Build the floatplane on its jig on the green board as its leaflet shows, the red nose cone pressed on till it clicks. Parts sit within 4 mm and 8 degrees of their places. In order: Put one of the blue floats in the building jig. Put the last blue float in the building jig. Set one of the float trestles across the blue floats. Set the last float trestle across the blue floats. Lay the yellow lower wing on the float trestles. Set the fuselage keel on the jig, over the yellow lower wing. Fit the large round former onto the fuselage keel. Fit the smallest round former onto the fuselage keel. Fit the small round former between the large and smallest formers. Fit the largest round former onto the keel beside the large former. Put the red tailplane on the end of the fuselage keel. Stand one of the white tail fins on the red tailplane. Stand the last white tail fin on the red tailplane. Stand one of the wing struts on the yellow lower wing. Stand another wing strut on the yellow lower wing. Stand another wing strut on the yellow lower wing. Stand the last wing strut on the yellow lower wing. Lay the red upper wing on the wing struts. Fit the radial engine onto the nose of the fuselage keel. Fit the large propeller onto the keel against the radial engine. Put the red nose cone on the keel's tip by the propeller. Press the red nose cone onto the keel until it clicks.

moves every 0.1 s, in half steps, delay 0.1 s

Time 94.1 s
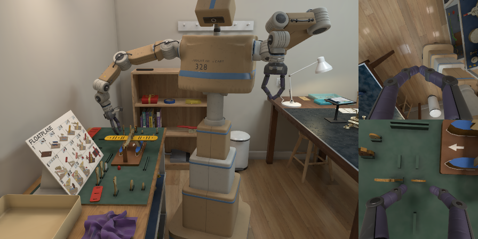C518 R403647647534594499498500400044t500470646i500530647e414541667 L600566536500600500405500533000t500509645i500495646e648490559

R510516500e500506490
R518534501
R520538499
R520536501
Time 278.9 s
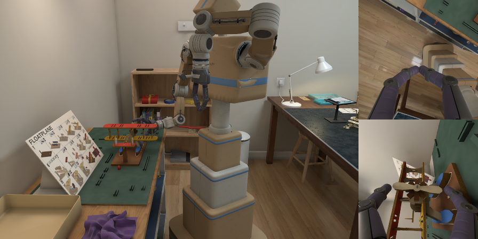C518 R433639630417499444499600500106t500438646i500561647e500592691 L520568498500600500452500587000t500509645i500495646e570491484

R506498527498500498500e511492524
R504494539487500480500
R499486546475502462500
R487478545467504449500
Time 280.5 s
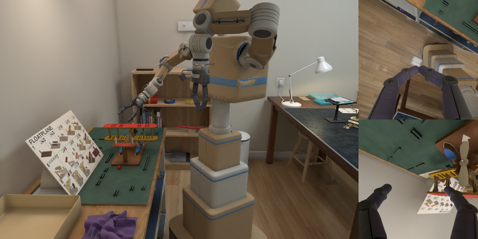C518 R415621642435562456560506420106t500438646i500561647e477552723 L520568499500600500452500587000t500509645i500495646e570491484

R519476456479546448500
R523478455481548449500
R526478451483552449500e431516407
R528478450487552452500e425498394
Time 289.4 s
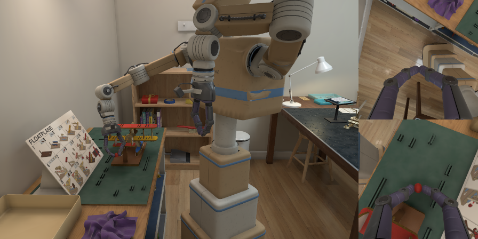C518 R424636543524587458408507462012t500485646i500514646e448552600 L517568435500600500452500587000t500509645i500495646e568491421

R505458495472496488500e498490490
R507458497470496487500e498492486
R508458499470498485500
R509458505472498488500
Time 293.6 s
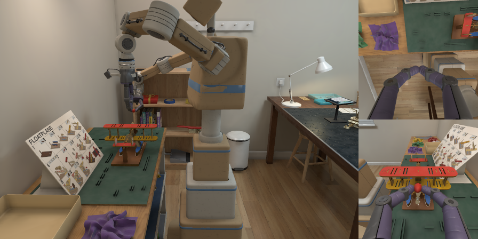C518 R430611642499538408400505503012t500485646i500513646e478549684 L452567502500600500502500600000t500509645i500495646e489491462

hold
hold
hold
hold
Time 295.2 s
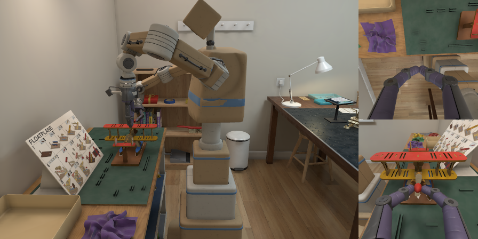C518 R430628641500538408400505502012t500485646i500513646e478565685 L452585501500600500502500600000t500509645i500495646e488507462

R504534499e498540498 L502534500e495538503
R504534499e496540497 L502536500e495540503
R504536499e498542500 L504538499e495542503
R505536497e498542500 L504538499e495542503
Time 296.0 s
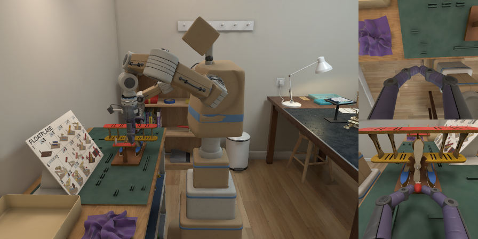C518 R431646641500538408400505502012t500485646i500513646e478583686 L452603501500600500502500600000t500509645i500495646e488525462

R504530499e498538502 L502532498i500503499e495538503
R504522499e499532508 L502524498e499534504
Re499518506 L504510501e499518504
R502498498
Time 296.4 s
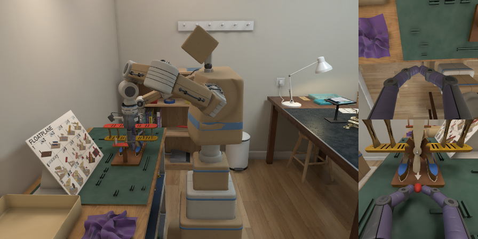C518 R431653641499539408400505503012t500485646i500513646e479591688 L452610501500600500502500600000t500509645i500495646e488533462

hold
hold
hold
R504494499498500500500 L500498500502496500500
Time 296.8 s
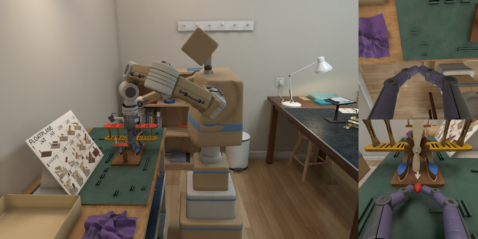C518 R430653641499539408400505503012t500485646i500513646e478592688 L452610501500600500502500600000t500509645i500495646e488534462

R507480497490500502500 L493502507506480499500e497496504
R507466495479500503500 L486504514512462498500e501490506
R507468495475500504500 L483508520517450496500e500498502
R507470495473500504500 L482510524519440495500e497514493
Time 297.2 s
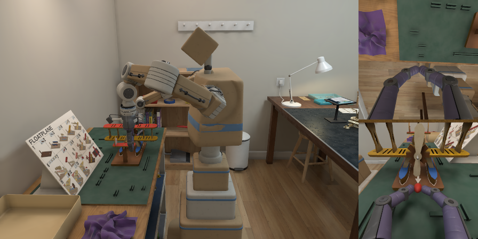C518 R431650641499531405400504502012t500485646i500513646e479592689 L451611503501600505488495599000t500509645i500495646e488532462

R507470495471500504500 L486512524521438493500e496526487
R507468495471500504500 L490512525522436489500
R503464492473500504500 L492510523520438487500
R499464494475500504500 L492512523520438485500
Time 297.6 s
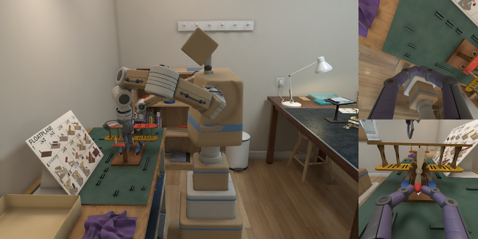C518 R431643640499512401400502502012t500485646i500513646e480595688 L447614508501598520444484582000t500509645i500495646e488537460

R499474496 L494512523521438483500
L494512523521440479500
R502496498498500500500 L495512521522442477500
L495510521520442475500
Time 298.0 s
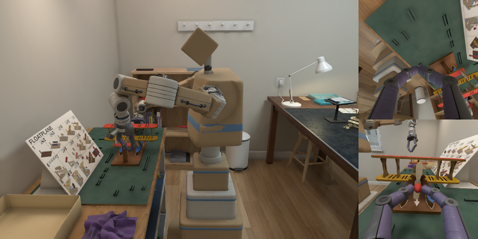C518 R431638639499501400400500501012t500485646i500513646e479596686 L445616514501593535412484545000t500509645i500495646e488544456

L497510522520442473500
L497510522521442469500
L495510519521444467500
L495510519522446465500
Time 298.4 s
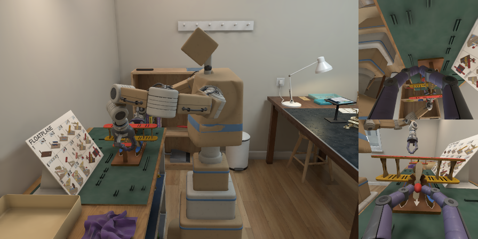C518 R430638639499500400400500501012t500485646i500513646e479597686 L443619519502587550400501502000t500509645i500495646e489551453

L495508521520448465500
L493508521520448463500
L493510519520450459500
L493510519521452457500i500504498
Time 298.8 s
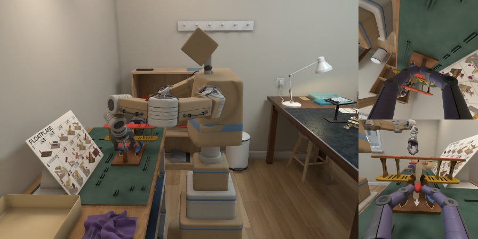C518 R430638639499500400400500501012t500485646i500513646e479597686 L441621524501578563411529466000t500509645i500495646e489558451

L493508519519454456500
L495510521519456454500
L493512521522456451500
L493510521522458451500e494530501
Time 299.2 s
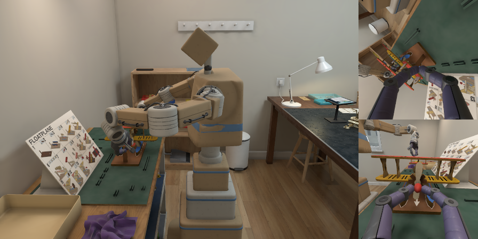C518 R430638639499500400400500501012t500485646i500513646e479597686 L439624528502567574442561446000t500509645i500495646e489565451

L493510521520462448500
L495510521520464446500
L494512523520466446500
L494512523521468444500
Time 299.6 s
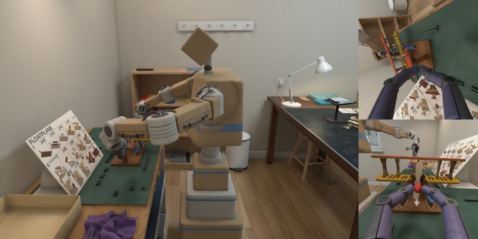C518 R430638639499500400400500501012t500485646i500513646e479597686 L437626533502554584487584447000t500509645i500495646e488572451

L492512523519470442500
L492512523519472442500i500503499
L492512525519474442500
L494514525519476440500
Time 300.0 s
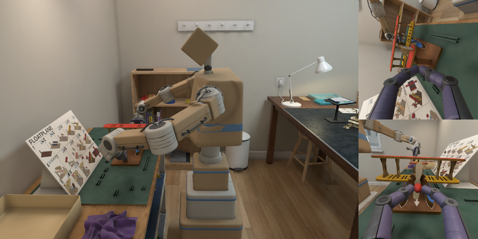C518 R430638639499500400400500501012t500485646i500513646e479597686 L435629538503539592535586462000t500509645i500495646e487581454

L494514525519480440500
L492514527519482440500
L492514529519484438500
L492514529519486438500
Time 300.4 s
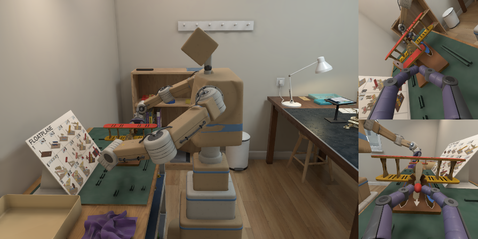C518 R430638639499500400400500501012t500485646i500513646e479597686 L433632544503524597575564482000t500509645i500495646e485591459

L492514529519488438500
L491516531520492436500
L491516531517496442500
L494514529514496449500
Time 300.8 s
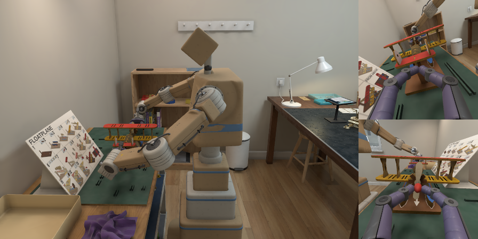C518 R430638639499500400400500501012t500485646i500513646e479597686 L430635551502508600597524496000t500509645i500495646e483601467

L497506518509498469500
L501500506
hold
hold
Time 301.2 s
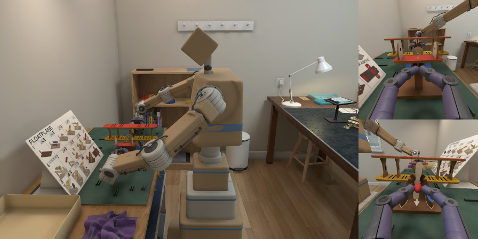C518 R430638639499500400400500501012t500485646i500513646e479597686 L429638555502500600600499498000t500509645i500495646e481605474

R504496499
hold
hold
R504494501
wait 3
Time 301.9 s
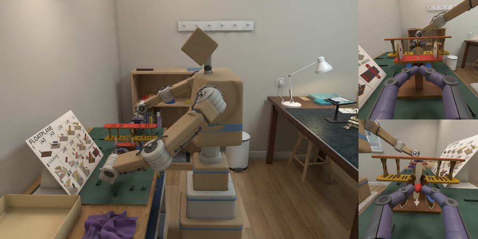C518 R430638640499500400400500501012t500485646i500513646e479597686 L429637555502500600600500498000t500509645i500495646e481605474

R504498488500498502500
R505500481498496502500 Li500504498
R504498484
hold
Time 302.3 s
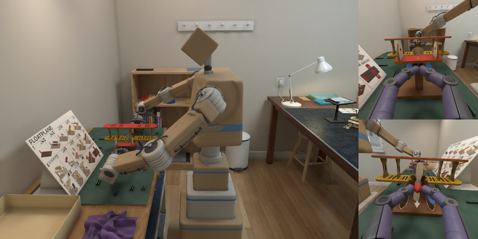C518 R431639637501499400400500499012t500485646i500513646e479597684 L429637555502500600600500498000t500509645i500495646e481605474

R504496499
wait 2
R503496492
R504496488
R504496486
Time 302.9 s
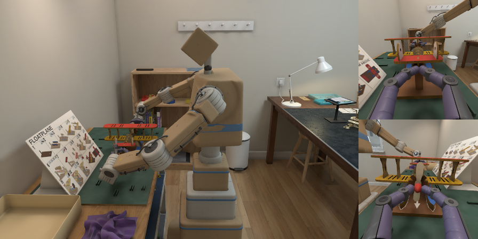C518 R430639637501499400400500499012t500485646i500513646e479598684 L429637555502500600600500498000t500509645i500495646e481605474

R504496488
R503496492 Li500503499
hold
hold
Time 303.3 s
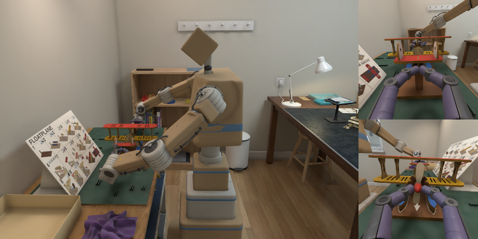C518 R431639635501499400400500499012t500485646i500513646e479598684 L429637555502500600600500498000t500509645i500495646e481605474

Ri500494498
Rt500502499i500497499
Rt500499500i500501500
Rt500497500i500502500
Rt500496500i500504500
Rt500495500i500505500
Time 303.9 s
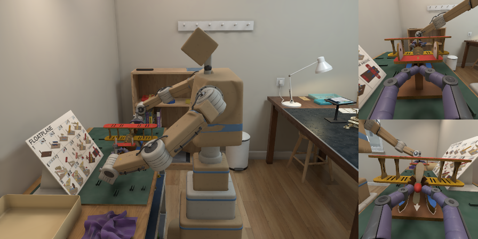C518 R430639635501499400400500499015t500483647i500514646e479598684 L429637555502500600600500498000t500509645i500495646e481605474

Rt500497499
hold
hold
R506496503t500501500i500501500
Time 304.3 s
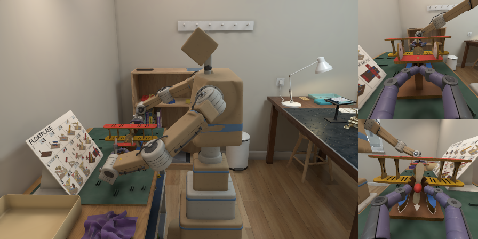C518 R430639635501499400400500499024t500479646i500519646e479598684 L429637555502500600600500498000t500509645i500495646e481605474

R505496509
R505496519500502500500
R506496527502506500500
R507496521
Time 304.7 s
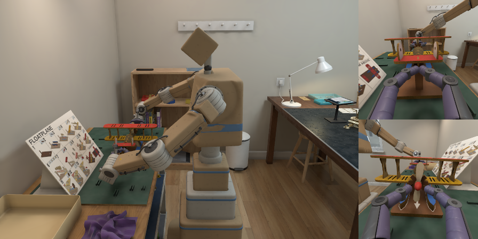C518 R431639638500499400400500500024t500480646i500520646e479598685 L429637555502500600600500498000t500509645i500495646e481605474

R507496509
L502498498
hold
Rt500501500i500499500
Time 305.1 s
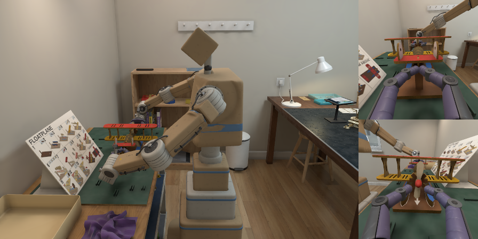C518 R431639640498500400400500502024t500480646i500520646e480597687 L429638555502500600600500498000t500509645i500495646e481605474

Rt500504500i500496500
Rt500504500
Rt500504500i500496500
Rt500504500i500496500
Rt500504500i500496500 Li500504498
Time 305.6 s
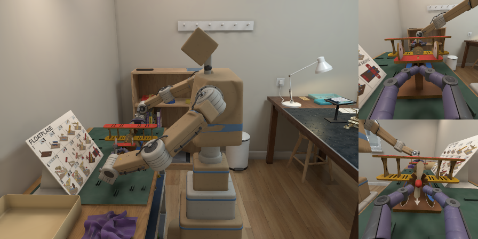C518 R431639640498500400400500502016t500484646i500516646e480597687 L429638555502500600600500498000t500509645i500495646e481605474

Rt500504500i500496500
Rt500504500i500495500
Rt500504500
Rt500504500i500495500
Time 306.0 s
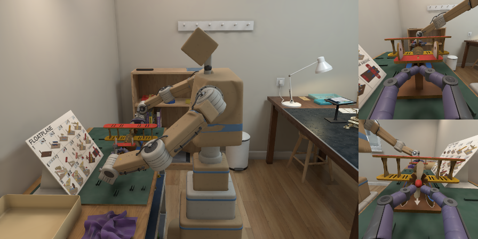C518 R431639640498500400400500502006t500489646i500512646e480597687 L429638555502500600600500498000t500509645i500495646e481605474

Rt500504500i500495500
Rt500504500i500495500
Rt500504498i500494497
Rt500515493i500479489
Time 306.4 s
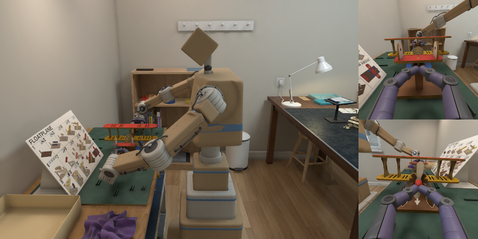C518 R431639640498500400400500502000t500494646i500506646e480597687 L429638555502500600600500498000t500509645i500495646e481605474

Rt500508496i500488494
R503494494t500503499i500495498 L503496505i500503499
R504494488500502498500t500502499i500496498 L502494514
R502494486 L502494516
R502496488 L502496514
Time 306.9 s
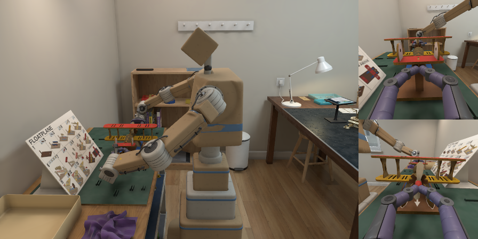C518 R431638639497500400400501503000t500494646i500507646e480597687 L429637556502500600600500498000t500509645i500495646e480605475

R504496488t500509496i500486494 L502498510i500506498
R504496486t500507497i500488495 L502498510t500496499i500509497
R503496482t500508496i500487494 L504498515
R503496478t500509496i500485493 L506496517t500495499i500508498
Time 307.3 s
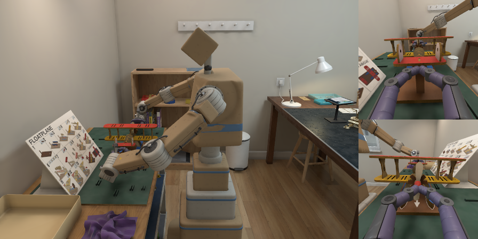C518 R431638638497500400400501503000t500495645i500506646e480597687 L428637558502500600600500498000t500508645i500498645e480605475

R504496476t500510496i500484493 L505496519i500508498
Rt500511495i500483492 Li500509497
Rt500508497i500486494 Lt500496499i500508497
Rt500504499i500491497 Lt500495499i500509497
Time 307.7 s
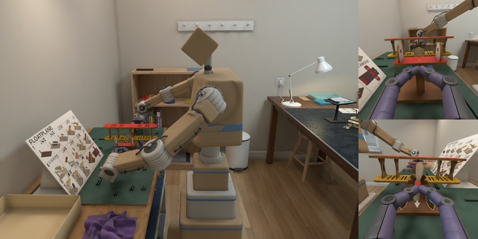C518 R431638638496500400400501504000t500495645i500507646e481597688 L428637558502501600600500498000t500508645i500498646e480605476

hold
R502496488 L506496511
R504496501 L507498497
R503496505 L505498493
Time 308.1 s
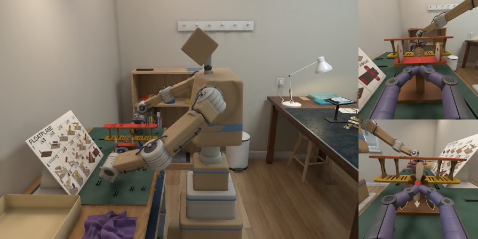C518 R431638638497500400400501503000t500495645i500507647e480597687 L428637557502500600600500498000t500508645i500498646e480605475

R504496503t500505498 Lt500494498i500507496
Ri500491496 Lt500493497i500508495
Lt500492497i500510495
Rt500506498i500491496 L502496498t500491497i500512494
Rt500503498i500493496 L503496494t500493497i500510495
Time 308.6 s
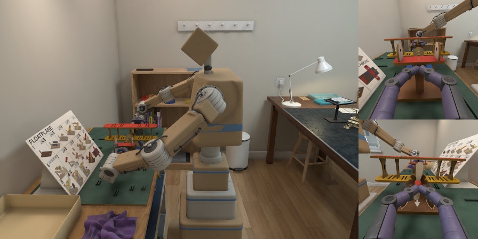C518 R431638639497500400400501503000t500495646i500506647e480597687 L429637557502500600600500498000t500508646i500496647e480605475

Rt500496499i500502498 L502496486t500500498i500501497
Rt500488500i500511500 L502496486t500506499i500493499
Rt500486500i500513500 Lt500507500i500490500
R503496492i500511501
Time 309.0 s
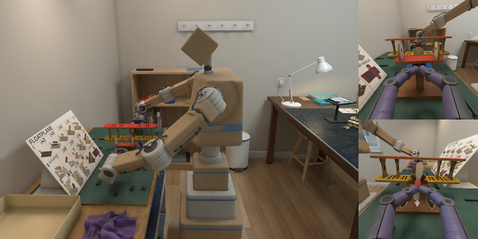C518 R431638639497500400400501503003t500490645i500509646e480597687 L428637555502500600600500498000t500509645i500494646e480605474

R502496484t500495500 Lt500503501
R503496478
R503496478
R504494484
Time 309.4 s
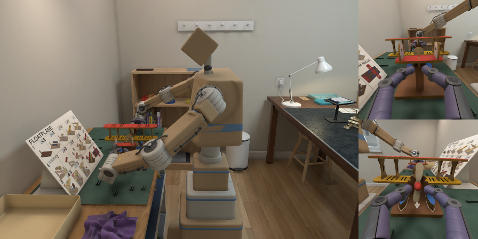C518 R431639636497500400400501503024t500479646i500519647e480597687 L428637555502500600600500498013t500515646i500486647e480605474

R505496493
hold
hold
hold
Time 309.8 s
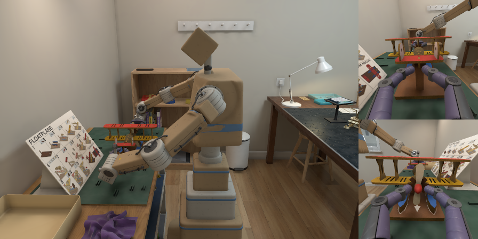C518 R431638634497500400400501503024t500479646i500520647e480598687 L428637555502500600600500498013t500515646i500485647e480605474

hold
hold
L504498501
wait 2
Rt500501500i500499500
Rt500504500i500495500
hold
Rt500504500i500495500
Rt500504500i500495500
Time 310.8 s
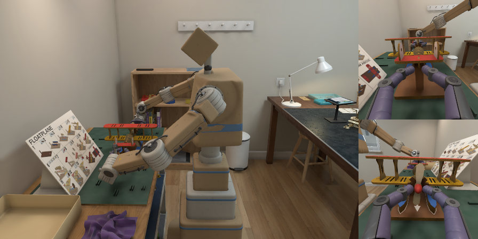C518 R431638634497500400400501503017t500483646i500516647e480598687 L429637555502500600600500498013t500515646i500485647e480605474

Rt500504500i500495500
Rt500501500i500498499
Rt500503498i500493497
Rt500505498i500491496
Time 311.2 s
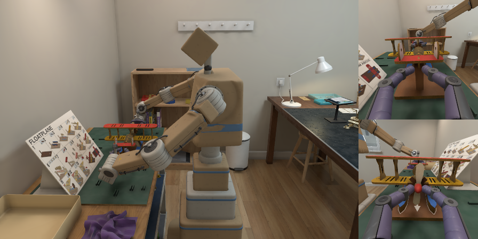C518 R431638634497500400400501503014t500484646i500514647e480598687 L429637555502500600600500498013t500515646i500485647e480605474

Rt500506498
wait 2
R502496502
R503496505
R503496505
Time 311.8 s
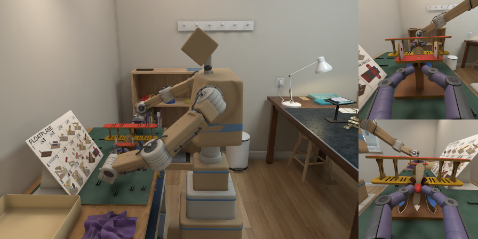C518 R431638635497500400400501503012t500485646i500514646e480597687 L429637555502500600600500498013t500515646i500485647e480605474

hold
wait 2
R504496499
R503496494
R503496492
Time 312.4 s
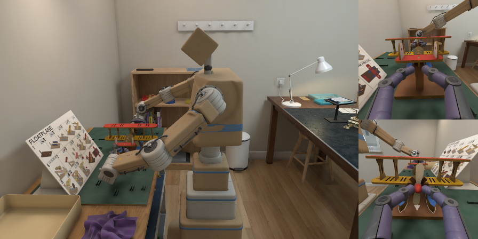C518 R431638635497500400400501503012t500485646i500514646e480597687 L429637555502500600600500498013t500515646i500485647e480605474

hold
R505496497
hold
hold
